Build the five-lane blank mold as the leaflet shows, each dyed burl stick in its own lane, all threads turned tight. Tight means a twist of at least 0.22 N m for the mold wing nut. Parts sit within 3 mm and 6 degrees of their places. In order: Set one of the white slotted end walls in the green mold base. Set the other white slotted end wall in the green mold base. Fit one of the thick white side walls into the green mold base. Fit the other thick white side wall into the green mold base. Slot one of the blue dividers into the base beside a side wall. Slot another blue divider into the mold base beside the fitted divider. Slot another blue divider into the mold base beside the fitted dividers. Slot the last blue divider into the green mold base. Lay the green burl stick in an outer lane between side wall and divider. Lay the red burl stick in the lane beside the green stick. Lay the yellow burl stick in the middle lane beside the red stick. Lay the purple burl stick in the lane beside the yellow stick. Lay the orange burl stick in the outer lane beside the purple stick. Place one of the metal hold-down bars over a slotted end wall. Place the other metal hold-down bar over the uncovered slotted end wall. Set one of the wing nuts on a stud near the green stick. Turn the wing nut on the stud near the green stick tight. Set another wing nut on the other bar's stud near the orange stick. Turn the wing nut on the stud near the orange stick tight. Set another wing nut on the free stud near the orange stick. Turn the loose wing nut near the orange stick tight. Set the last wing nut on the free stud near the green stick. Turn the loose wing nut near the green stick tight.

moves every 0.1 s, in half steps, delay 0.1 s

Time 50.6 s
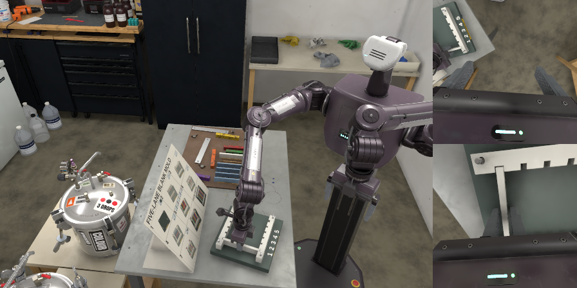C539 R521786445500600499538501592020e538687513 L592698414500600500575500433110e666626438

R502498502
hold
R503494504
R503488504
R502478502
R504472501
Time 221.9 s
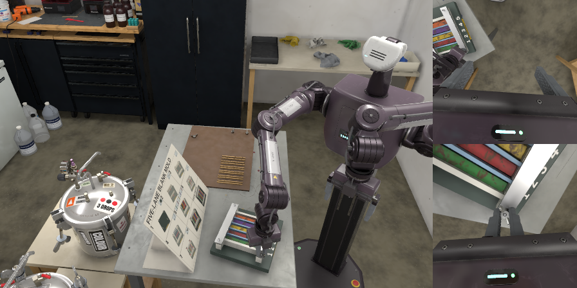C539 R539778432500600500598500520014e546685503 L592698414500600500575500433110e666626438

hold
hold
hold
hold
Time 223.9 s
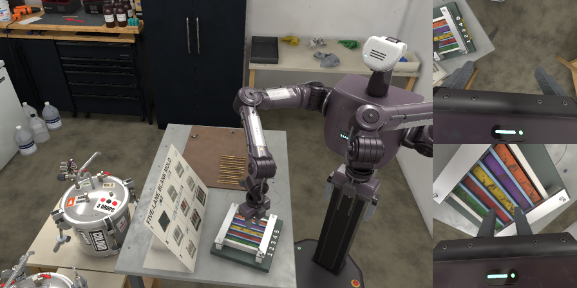C539 R533772462500600499582501558032e531676528 L592698414500600500575500433110e666626437

R481508646502450500500e482494624
R483504646502450500500e494500628
R485502646502450500500e507504634
R485502646500450500500e522524640
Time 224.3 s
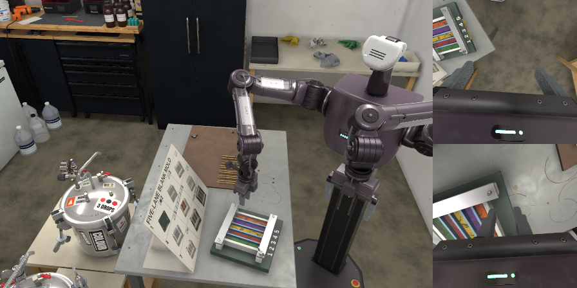C539 R528774495500600499554501584032e527673559 L592698415500600500575500433110e666626437

R487508645500450500500e538548648
R489518647502450500500e555562642
R491526649502450500500
R493526647500450500500e590548618
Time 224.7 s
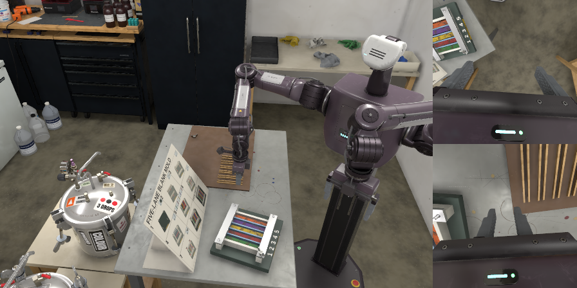C539 R525777528501600499518501598032e536683593 L592698415500600500575500433110e666626437

R495518646500450502500e598520601
R497514648502450502500e597486583 Le492504501
R497506648502450502500e592466565 Le493504505
R497500646500450502500
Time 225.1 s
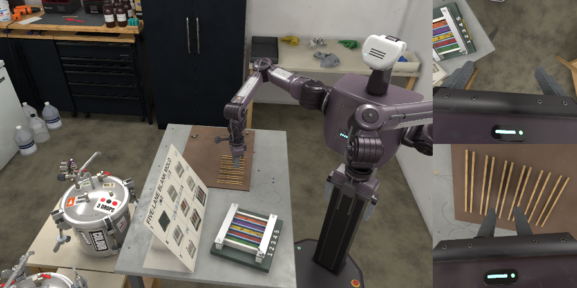C539 R524781560501600499480501598032e558688617 L592698415500600500575500433110e666626437

R499500648500448500500
R501500647500448500500
R503498645500450500500e568474520
R505498645502450502500e554476512
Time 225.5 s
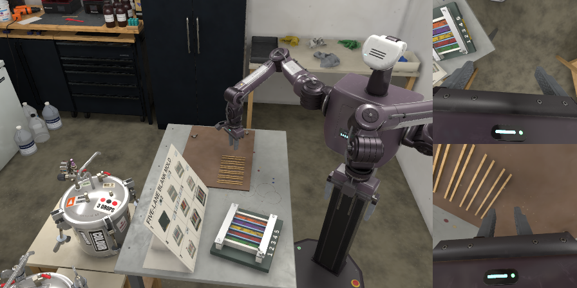C539 R523781594501600499445501583032e579680626 L592697415500600500575500433110e666626437

R509500642502448502500e535474505
R510498636500450500500e520476501
R511498616500456500500
R509498592500462500500
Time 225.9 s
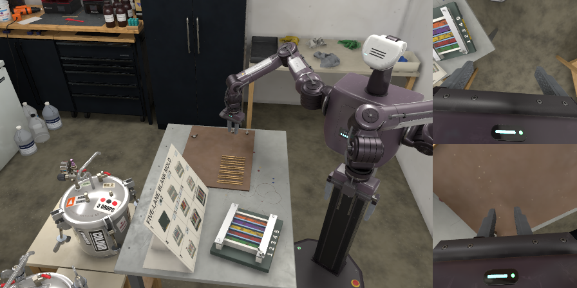C539 R524781625501600500418501557032e588675628 L592698415500600500575500433110e666626437

R507498562502472500500
R505498536502482502500
R504498516
R503498506500498500500
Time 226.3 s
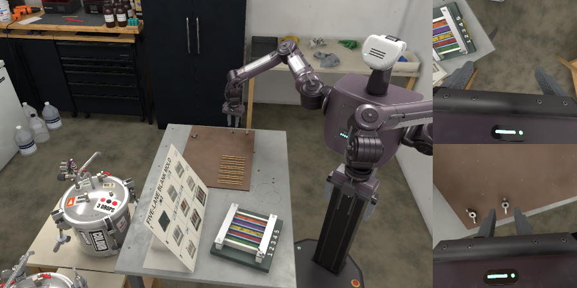C539 R525781637500600500409500541032e588671627 L592698415500600500575500433110e666626437

hold
hold
hold
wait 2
R506498497
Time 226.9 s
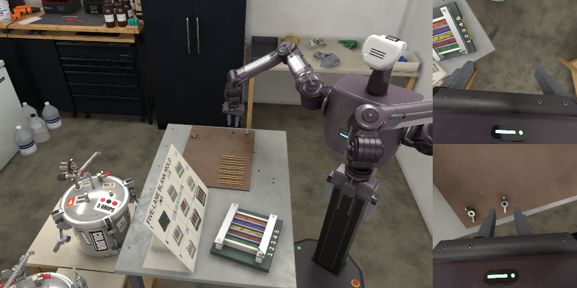C539 R525781637501600500409500541032e587671627 L592698415500600500575500433110e666626437

R505498495
hold
hold
R502502502
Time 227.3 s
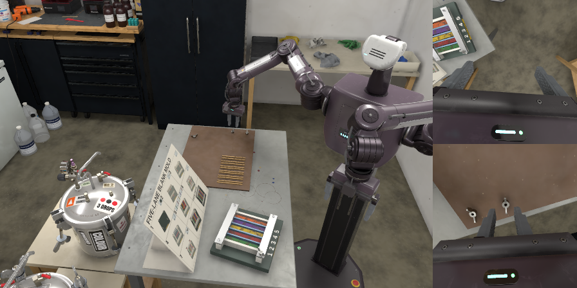C539 R525781636500600500409500541032e588671627 L592698414500600500575500433110e666626437

R502508502
R502520502
R502532502e490520501
R500538502e488526502
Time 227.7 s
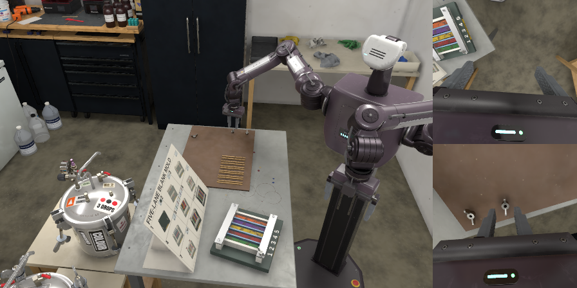C539 R525785637501600500409500541032e586672627 L592698415500600500575500433110e666626437

R502536502498500502500
R502524500
R504512499
R504504499
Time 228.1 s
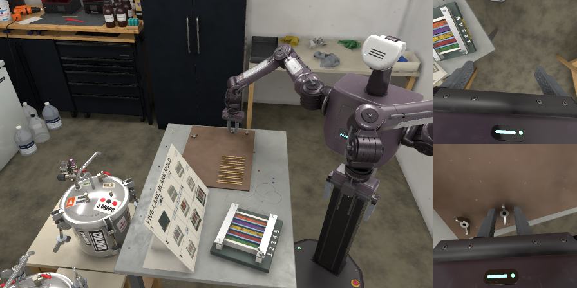C539 R525792637500600499409500541032e585676627 L592698415500600500575500433110e666626437

hold
hold
R502498500500500500468
hold
hold
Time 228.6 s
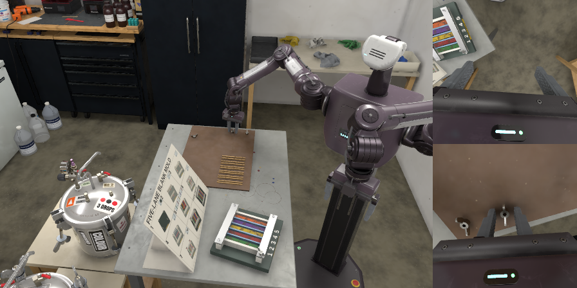C539 R525792637500600499409500541032e584677627 L592698414500600500575500433110e666626437

hold
hold
hold
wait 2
R504490499
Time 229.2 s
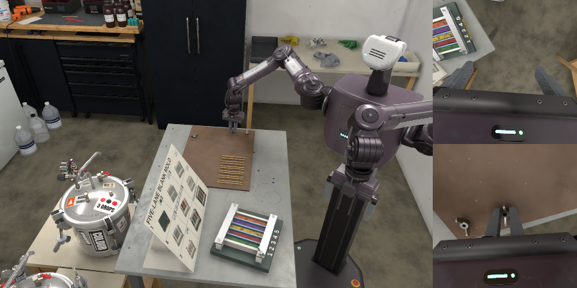C539 R525792637500600499409500541015e584677627 L592698415500600500575500433110e666626437

R504482499
R502472502
R504466501
R504472499
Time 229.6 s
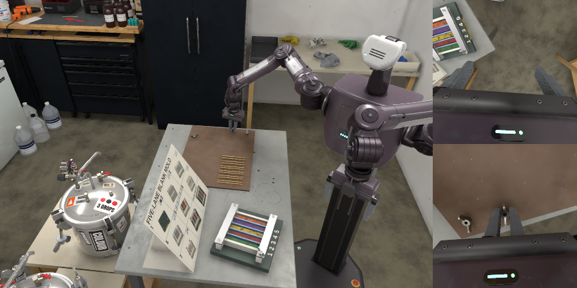C539 R525789637500600499409500541015e585675627 L592698415500600500575500433110e666626437

R501482496
R502492488
R502498471
R500498443e500510502
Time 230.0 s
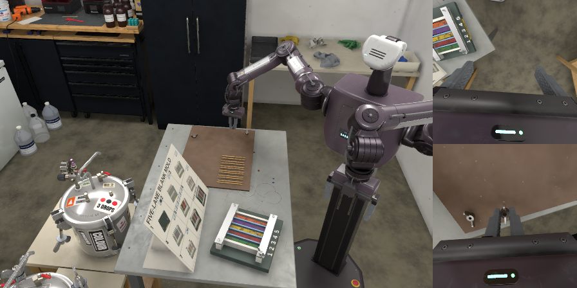C539 R525785636500600499409500541015e587673627 L592698415500600500575500433110e666626437

R500498417
R500498389
R497498367e475516498
R495498355e456524492
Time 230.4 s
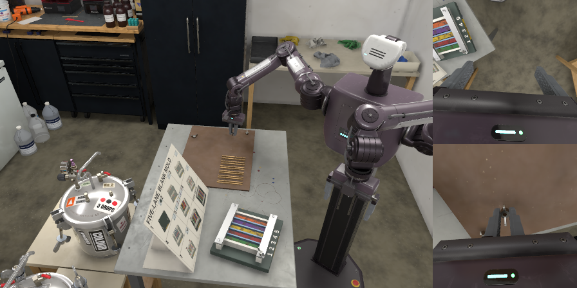C539 R524785618500600500409500541015e586674627 L592698415500600500575500433110e666626437

R497498351e444524488
R497498351e426526478
R497498353e412530466
R497492353
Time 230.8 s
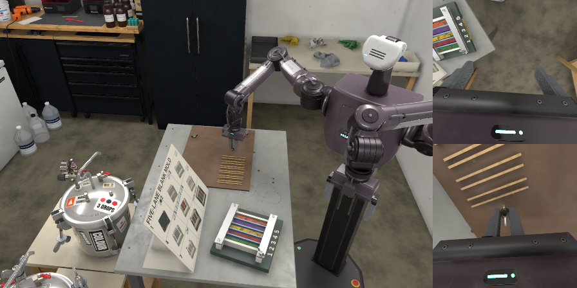C539 R522785585500600500409500541015e574679625 L592698414500600500575500433110e666626438

R497484351
R499474351
R499466351
R497464351
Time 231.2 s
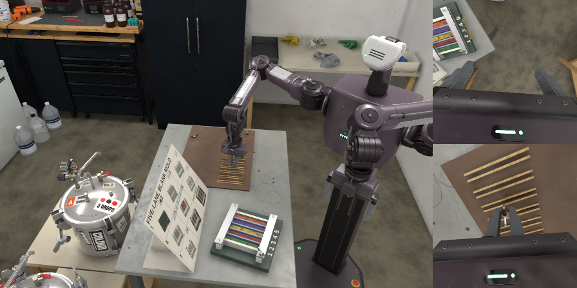C539 R521782551500600500409500541015e552685612 L592698415500600500575500433110e666627438

R497466351e409512386
R497470353e423504374
R497474357e436496368
R501482370498500500500e454486375
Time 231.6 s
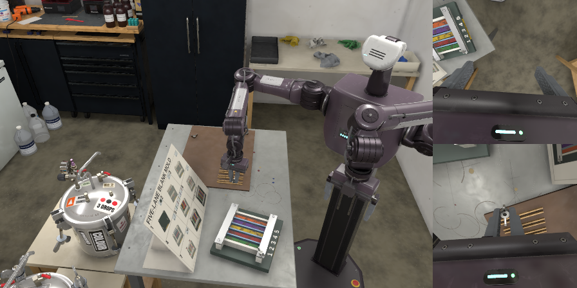C539 R519775518500600500409500541015e533688588 L592697414500600500575500433110e666626437

R503484393e472470389 Le492500497
R501484423e486466415
R501482451e494472444
R502486475e497484468
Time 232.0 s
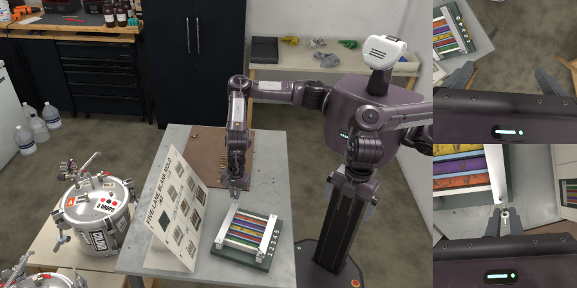C539 R518771494500600500409500541015e526682565 L592698414500600500575500433110e666626437

R501492494e499492482
R502496500e500494486
hold
hold
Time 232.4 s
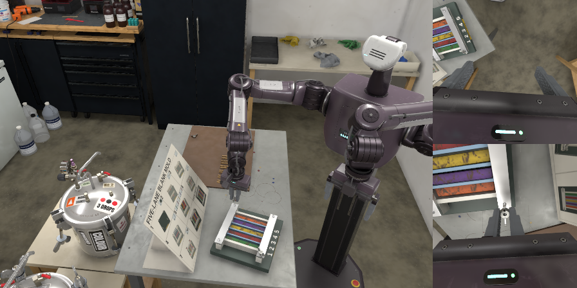C539 R518769491500600499409500541015e526679561 L592697415500600500575500433110e666626437

hold
hold
R504502501
R504506501e500494488
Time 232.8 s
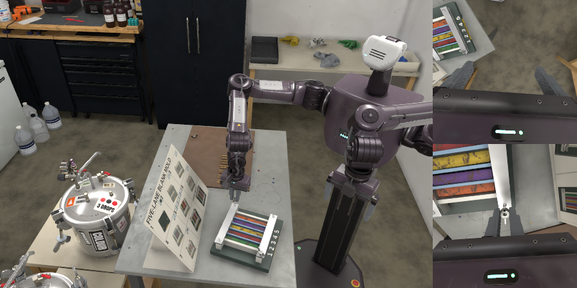C539 R518769490500600499409500541015e526679561 L592698414500600500575500433110e666626437

R504508501e500492486
R504506499e500494486
R504508499
R502508500
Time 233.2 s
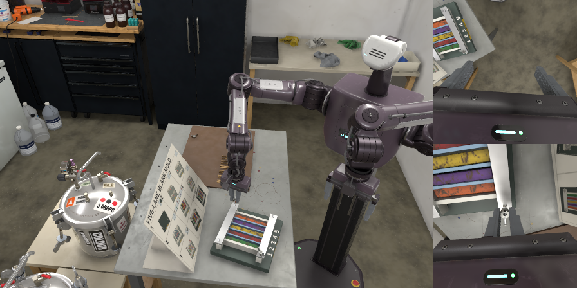C539 R518771490500600499409500541015e526678560 L592697415500600500575500433110e666626437

R502508502502500500500
R504508501
R504508501
R502510502
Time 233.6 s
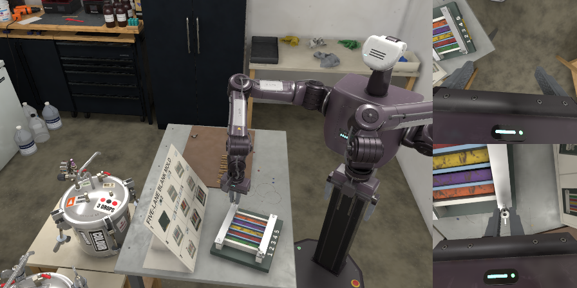C539 R518774490500600500409500541015e526678559 L592698414500600500575500433110e666626437

R502510502
R504508499
R504508499
R504508501
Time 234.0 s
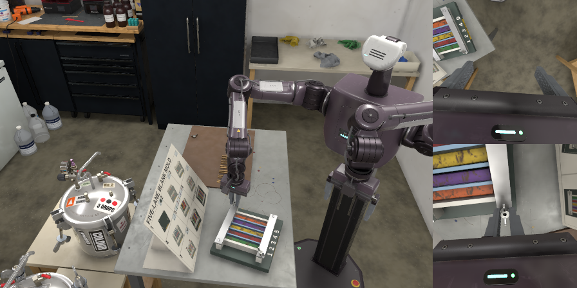C539 R518776490500600500409500541015e526679559 L592698415500600500575500433110e666626437

R504506499
R504498499
hold
hold
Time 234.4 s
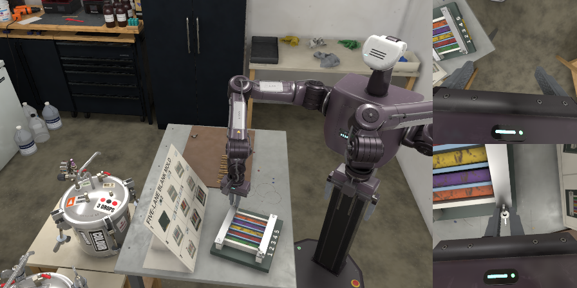C539 R518777490500600500409500541015e526680559 L592697415500600500575500433110e666626437

hold
hold
hold
R504498499500550500500
R502498500500600500500
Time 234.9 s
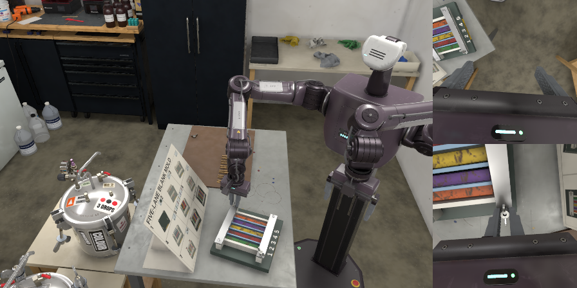C539 R518777490500600500411500546015e526680559 L592698415500600500575500433110e666626437

R502498500500614502500
R502498500500616502500e499508494
R502498500500616500500
R502498500500616500500e499498492 Le492504499
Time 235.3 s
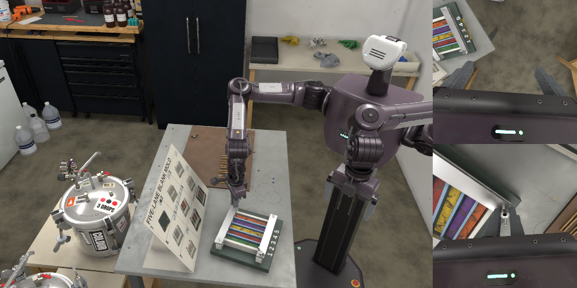C539 R518777490500600500478500598015e526683559 L592697415500600500575500433110e666626437

R502498500500616500500
R502498500500616500500e501504492
R502498500500616500500e501496490
R502498500500608500529
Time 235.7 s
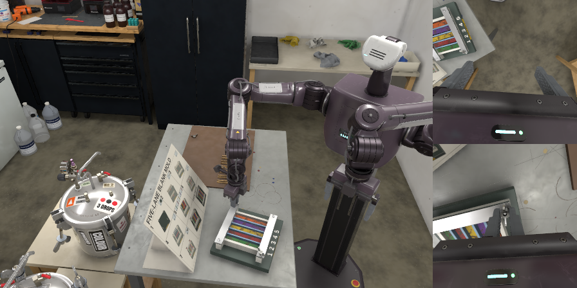C539 R518777490500600500562500578015e526683559 L592698415500600500575500433110e666626437

R502498500500568500500
R502498500500524500500
hold
hold
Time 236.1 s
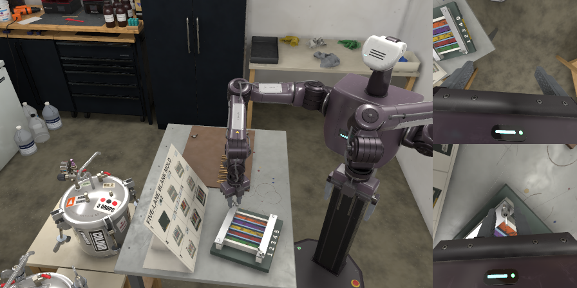C539 R518777490500600500589500546038e526683559 L592698414500600500575500433110e666626437

hold
R505498505500498500500
R504498528500490500500
R505498550500480502500
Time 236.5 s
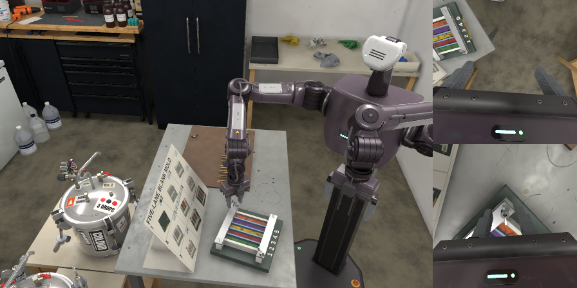C539 R518777491500600500588500548044e526683560 L592698414500600500575500433110e666626437

R517498550500478502500e505496538
R531500536500480500500e504492526
R538498513500480500500e502496500
R541500492502480500500
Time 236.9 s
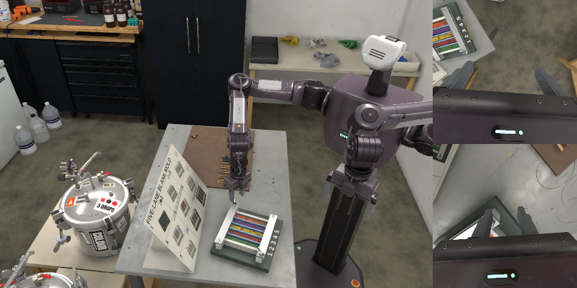C539 R522777500499600500579501561044e527683569 L592697415500600500575500433110e666626437

R539498476502478500500
R532498467500478500500
R515498461500480498500
R491498465500480498500
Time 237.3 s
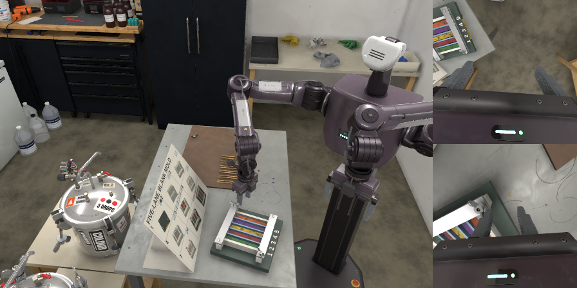C539 R528777495499600501568500573043e526682564 L592697414500600500575500433110e666627437

R472498474498480500500
R460498486498480500500
R456498504500480500500
R459498522500480502500
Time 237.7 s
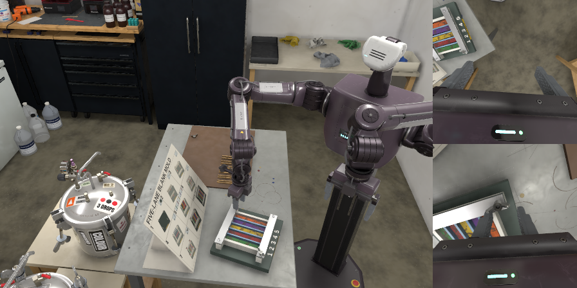C539 R522777490500600500556500583043e526682559 L592698414500600500575500433110e666627438

R467498537500480502500
R482500545500480500500
R502500544500480500500
R520498540500480502500
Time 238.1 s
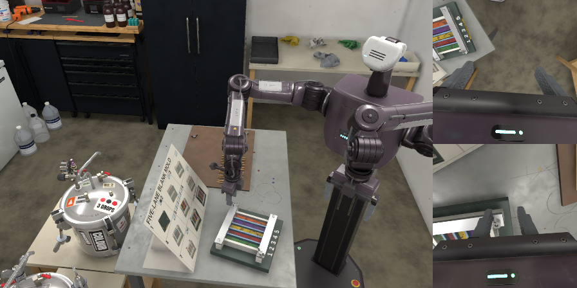C539 R515778498500600500542500591044e526682565 L592698414500600500575500433110e666627437

R535498521500480502500
R545498502500480500500
R545498487502480500500e495492480
R539498478502478500500e495490464
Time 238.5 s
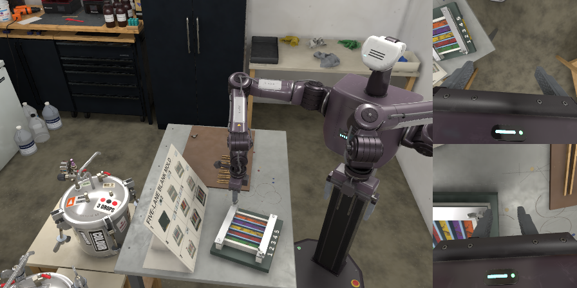C539 R522778501499600500528500596044e527682570 L592697415500600500574500433110e666627437

R521498465500478500500
R500498458500480500500
R479498465498480498500
R462498477498480498500
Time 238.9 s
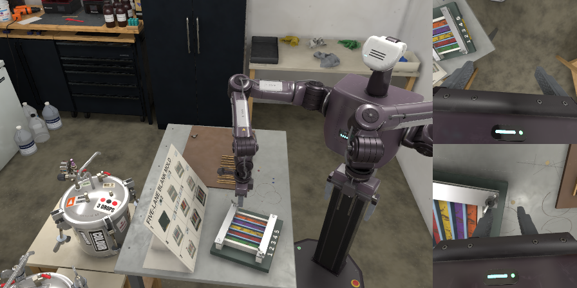C539 R524778494499600501512499599043e526680563 L592697414500600500574500433110e666627437

R452498493500480500500
R452498503500480502500
R460498520498480502500
R477498536500480500500
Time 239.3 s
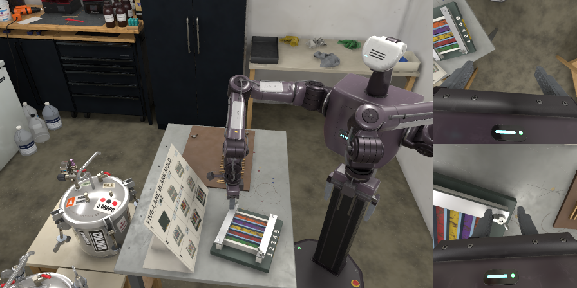C539 R514778493500600500496500600044e526680560 L592698414500600500575500433110e666627437

R496498541500480500500
R512498541500480502500
R529498532500480502500
R541500516500480500500
